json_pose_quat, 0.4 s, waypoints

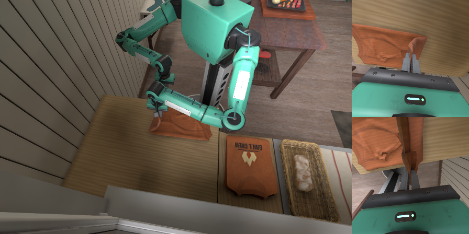R 412 -2 1031, -1 0 -100, 64 -77 0, 7. L 559 119 1030, 0 0 -100, 64 -77 0, 5. Base. Camera 821 579 1871, -33 -39 -86, -76 65 -1
{"right": {"position": [0.412, -0.002, 1.031], "rotation": [0.001, 0.941, 0.340, -0.003], "gripper": 0.007}, "left": {"position": [0.559, 0.119, 1.030], "rotation": [0.002, 0.940, 0.342, 0.001], "gripper": 0.005}, "base": [0.000, 0.000, 0.000]}

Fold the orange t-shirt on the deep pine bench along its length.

{"right": {"position": [0.391, 0.024, 1.030], "rotation": [0.011, 0.940, 0.340, -0.002], "gripper": 0.004}, "left": {"position": [0.538, 0.145, 1.028], "rotation": [0.012, 0.939, 0.342, 0.001], "gripper": 0.000}}
